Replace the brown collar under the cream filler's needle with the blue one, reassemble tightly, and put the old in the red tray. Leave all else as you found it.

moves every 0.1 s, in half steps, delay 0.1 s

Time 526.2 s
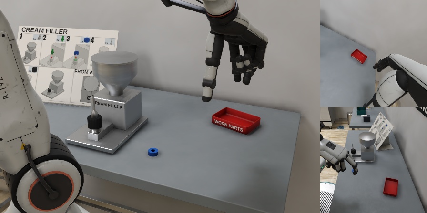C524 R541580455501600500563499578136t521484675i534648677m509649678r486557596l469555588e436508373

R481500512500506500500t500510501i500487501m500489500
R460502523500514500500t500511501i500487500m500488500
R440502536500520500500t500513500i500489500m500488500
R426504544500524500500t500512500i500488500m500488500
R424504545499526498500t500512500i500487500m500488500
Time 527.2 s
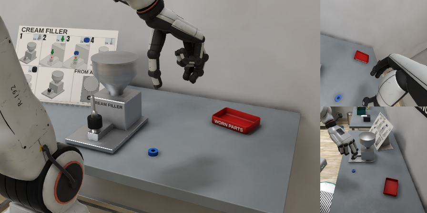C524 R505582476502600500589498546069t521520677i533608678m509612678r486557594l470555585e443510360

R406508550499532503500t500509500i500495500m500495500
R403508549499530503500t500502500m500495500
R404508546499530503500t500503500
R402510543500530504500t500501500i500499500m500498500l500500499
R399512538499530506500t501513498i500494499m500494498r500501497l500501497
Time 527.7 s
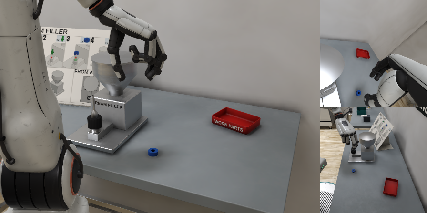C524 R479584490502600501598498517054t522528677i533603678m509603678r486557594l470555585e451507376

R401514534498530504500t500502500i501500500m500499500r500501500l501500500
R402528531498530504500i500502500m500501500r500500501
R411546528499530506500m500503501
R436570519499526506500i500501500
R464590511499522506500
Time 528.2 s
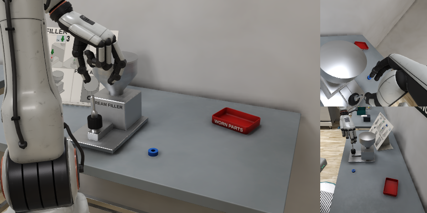C524 R454594498502600500599498490052t521530677i534603678m509603678r486557594l470555585e446508399

R485594502500518504500
R498584497499514503500
R502560496499508503500
R503540498499506503500
R503520498
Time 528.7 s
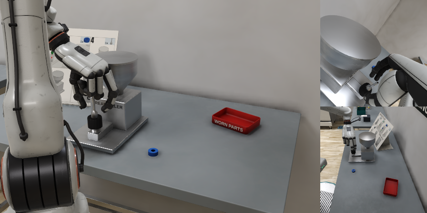C524 R452614499501600499598499478052t521530677i534603678m509603678r486557594l470555585e443511409

hold
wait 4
R501498497
hold
R501498497
R501498497
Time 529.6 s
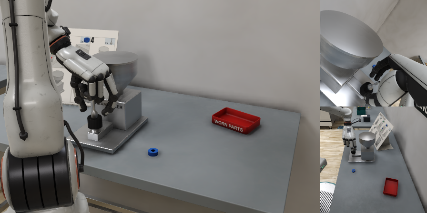C524 R452615498500600500598500478052t521530677i534603678m509603678r486557594l470555585e443511409

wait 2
R501502497500506500500t500501500
R501506494500512500500t500509499i499496500m500496499r500500498l500500498
R501512494500520500500t500502500i500498500m500498500r500500499l500500499
R501516494500528500500t500508498i499496499m500496499r500500499
R502520496500530500500t500497500i501500500m500500501r500500501l500500501
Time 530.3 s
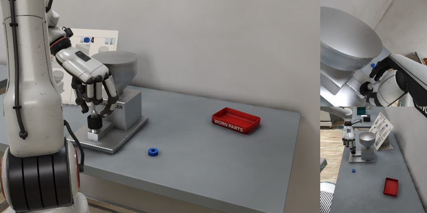C524 R452617497500600499593500463044t522535676i533600678m509600677r486557593l470555584e442513413

R501522497500530500500
R501524497500532500500i500501501
R502524496500532500500t500498501
R502520496501526502500
R501516497501522502500
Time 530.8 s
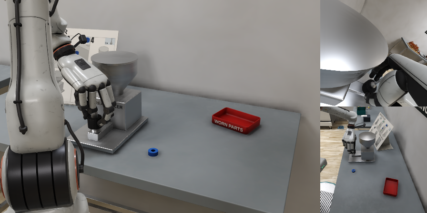C524 R452623497500600500580499440048t521531677i533601678m509601678r486557594l469555585e442517422

R501512497500516500500
R502506499500516500500t500501500
R502502499500546500500
R503500498500576500500t500502500i500496500m500496500
R502500499500572500500i500494500m500494500
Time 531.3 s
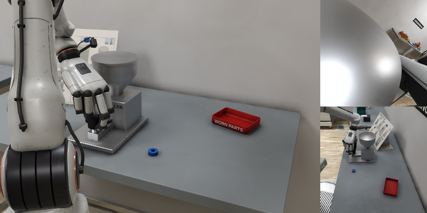C524 R452625497500600500557500418048t521531677i533600678m509600678r486557594l469555585e444521430

R502500499501548502500i500494500m500494500
R501498497501524502500i500494500m500494500
R502498496t500505499i500498499m500498499
Rt501516496i499494498m500495497r500501497l501501497
Rt502527493i499490496m499490495r500500496l501501496
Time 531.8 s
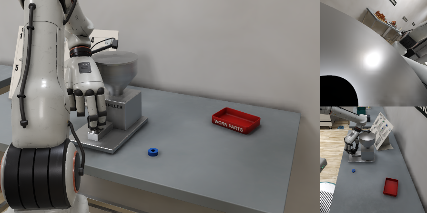C524 R452626498500600500529500404038t521533677i533592678m509593678r486557594l469555585e446523432

R501498497500496500500t503533491i498487496m499487495r500500496
R501496497500484500500t504535490i498486496m499486495r500500496l501501496
R500496496500466500500t504536489i498486496m500485494r500500496
R500498496500446500500r500501496l501501497
R501498497500428500500r500501496l500501497
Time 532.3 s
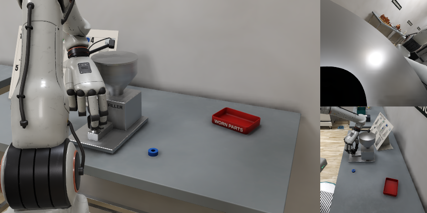C524 R452626498500600500546500411034t522536676i533590677m509591677r486557587l470557578e444521430

R501496497500408500500r500501496l500501497
R501498497500396500500t501527493i498489497m499489496
R500498496500394500500t500509498i499496499m500496499r500500501l501499501
R500498496500390500500t500501500i500499500m500499500r500500503l500499502
R498498494502394499500t499501500i500499500
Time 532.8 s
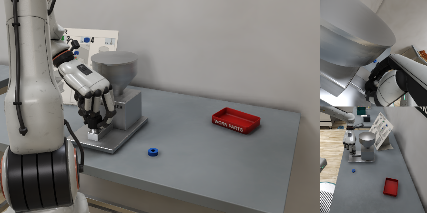C524 R452626498499600499600501491036t524535677i533591677m509592677r486558585l470557577e443511409

R498498494502394499500m500499500r500500501
R498498494502402499500l501500500
R498500494500416500500
R500500496500450500500t499503499i499496499
R498500497503482501500t499503499
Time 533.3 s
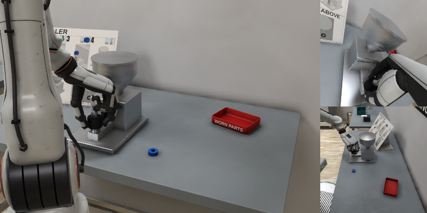C524 R452625498501600499578500562037t523534677i534594678m509592677r487558586l470557577e449507388

R498500497t499504499i499494498m500499499
Rt499507499i500496499r499499507l500498507
R501498497t500514497i499493498m500495498r499500504l500499504
Rt501522495i499489497m500491497r499501499l500500499
Rt501522495m500490497r500500496l501501496
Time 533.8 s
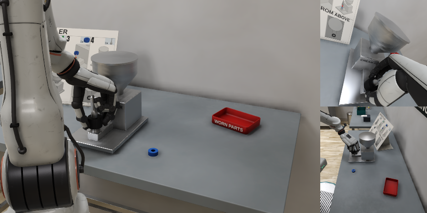C524 R452626498500600500576500564036t522536676i534594678m509592677r486557590l469556582e449507387

Rr500501496l501501497
Rt501518496i498490498m500492498r500500497l501501498
R499498498500496500500t500507498i499496499m500497499r500501500l500500499
R499500498500492500500t500499500i500501500m500500499r500500502l500499501
R499500498500522500500m500501500l500499502
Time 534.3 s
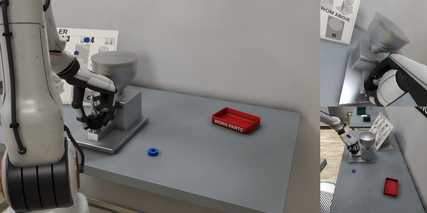C524 R452625498501600500575500566036t522536676i534595678m509592678r486558586l469557577e449507386

R499498498500566500500t500498500i500501500m500502500
R500500500500594500500t500498500i500502500m500502500
R500500500500604500500t500496500i500503500m500503500
R502500499497610499500
R501502497497610499500t500499500i500502500m500504500r500500501l500500501
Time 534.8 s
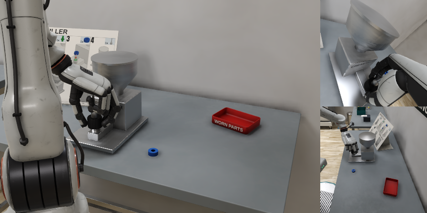C524 R452625498500600501600500500043t522532677i535598678m509596677r486558588l469556579e443511409

R502502499497608499500r500500503l500500502
R502502499498608501500t499503500i499498500m500499500r500499506l501499506
R502502499498610501500t499506500i499494500m500496501l501499505
R502500499498602501500
R502500499498574501500t500501500i500499500m500501500
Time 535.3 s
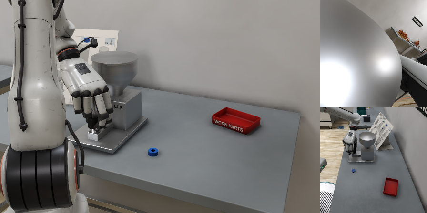C524 R451626498501600500552500415040t521534677i534595678m509596678r486557594l470555585e444522431

R502500496499536503500t501505499i500500499m500500499r500500499l501500499
R502498496501482502500t502510498i499497499m500497498r500500496l501500496
R501498497501434502500t502514497i499495499m500495498
R500498496500408500500r500500496l501501496
R501498494500398500500t499513497i500494499m500495499r500500496l501501496
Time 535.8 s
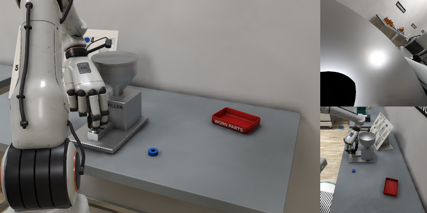C524 R451626498499600500559501419036t523537676i533594678m509594677r486557590l470555581e443519427

R501496494499394498500r500500496
R500496496499392498500t498513497r500501496l500501497
R500498496500392500500r500501496l500501497
R501498494502392499500r499501496l500501497
R501498494502394499500
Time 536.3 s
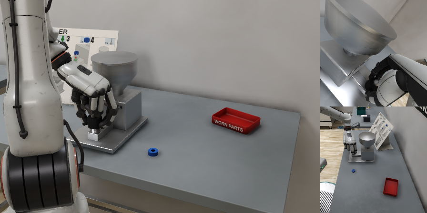C524 R451626498500600499599500515035t523537676i534593678m509594677r486557583l470557575e444509403

R501498494500398500500t498511498i499496499m500496499r500501498l500501498
R501498494501430502500t499504499i500498499m500498499r500501500l501500500
R501498494503468501500t500499500i500501500m500501500r500500501l500500501
R502500496502518499500t500498500
R501500497502564499500t500498500i500501500m500502500
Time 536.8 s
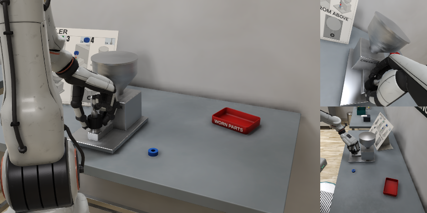C524 R452625498500600499579500561038t523536676i534595678m509595677r486558583l469558575e448507390

R502500499500592500500t500497500i500501500m500502500
R502500499500602500500t500497500i500502500m500503500
R502500499499604498500
R502500499497608499500t500499500i499503500m500503500r500500504l500499502
R502500499498608501500t499500500r500499506
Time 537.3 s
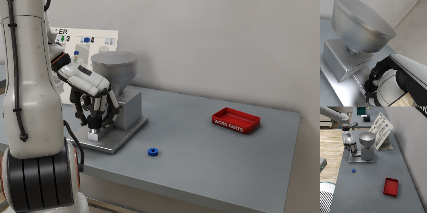C524 R451625498500600501597500477044t522532676i534598678m509598677r486558583l469558575e442513415

R502502499498606501500t499502500i499498500m500499500r500500510l501498509
R502502499498604501500t499505500i500495500m500496500
R502502499498600501500i500495500
R502500499498572501500t500499500i500496500m500496501
R503498498498536501500t501502499i500499499m500501500
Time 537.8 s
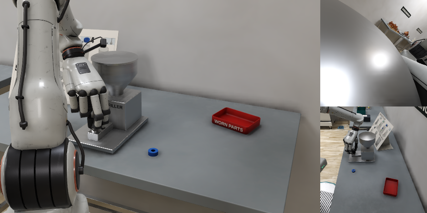C524 R451626498500600500538500407040t521534677i534595678m509596677r486557594l470555584e445523432

R502498496501482502500t501508498i500497499m500499499r500500497l500500498
R501498497501434502500t501513498i499496499m500497498r500500496l501500496
R498498497500408500500t501513498i499495499m500495499r500500496l501501496
R500498496500396500500t500513498i499495499m500496499r500500496l501501496
R500498496500390500500i500494499m500496499r500500496l501501496
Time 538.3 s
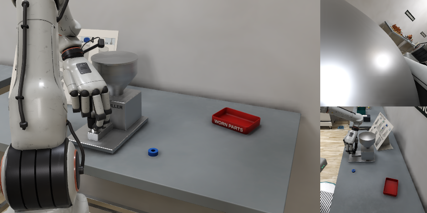C524 R452626498499600500573500431036t523537676i533593678m509595677r486557590l470556580e442517423

R500498496500392500500t499513498r500500496
R501498494499392498500t498513497r500501496l500501497
R501498494502392499500r499501496l500501497
R501500494502396499500
R500500493502400499500t499511498i499495499r500501497l500501498
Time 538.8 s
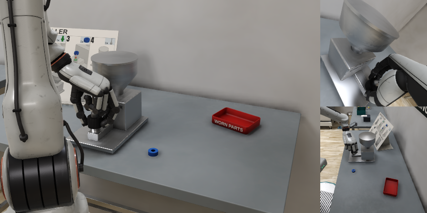C524 R451625498500600499597501526036t523537677i534593678m509595677r486558583l470558575e446508397

R500500493500430500500t499504499i499498499m500498499r501500500l501500500
R501500494501466502500t500499500i500500499m500500499r500500502l500499501
R502500496502518499500t499498500i500500499m500501500l500499502
R502500496502564499500t499498500i500501500m500501500r500500501
R502500499500592500500t500498500i500502500m500502500
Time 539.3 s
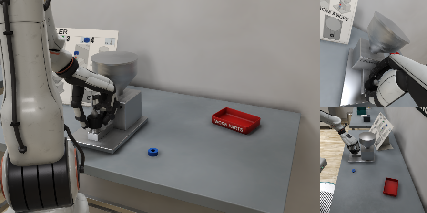C524 R451625498500600500586500551039t523535677i534595677m509596677r486558584l469557576e447507394

R502500499500604500500t500496500i500503500m500503500
R502500499499608498500t500497500i500502500
R502500499497608499500t500499500i500503500r500500502l501500501
R502502499498606501500t499500500r499500504l500500502
R502502499498606501500t499502500i499500501m500500501r499499509l501498509
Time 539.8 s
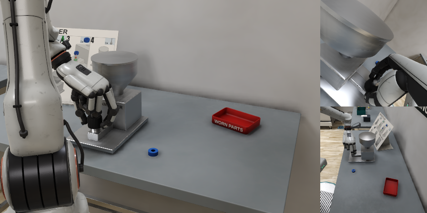C524 R451625498500600500591500458046t523532677i534599678m509599677r487558585l470557576e442516420

R502500499498606501500t499505500i499497501m500497501
R502500499498600501500t499505500i500496500
R501500497498570501500t499500500i500494500m500495500l500500501
R502500496498532501500t500502499i500498499m500499499
R502498496501482502500t501507499i499497499m500498499r500500497l500501497
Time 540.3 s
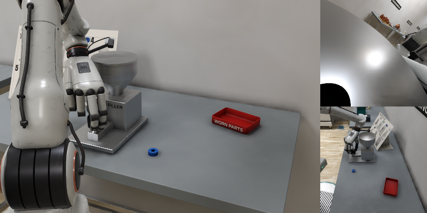C524 R451626498500600499530499405039t520534677i534594678m509595678r486557593l470555585e446523433

R502498499501434502500t502513497i499496498m499497498r500500496l501500496
R501498497500408500500t502514497i499495499r500500496l501501496
R500498496500396500500t500514497i500495499m500495499r500500496l501501496
R500496496500394500500r500500496l501501496
R500498496500392500500t498513497r500501496
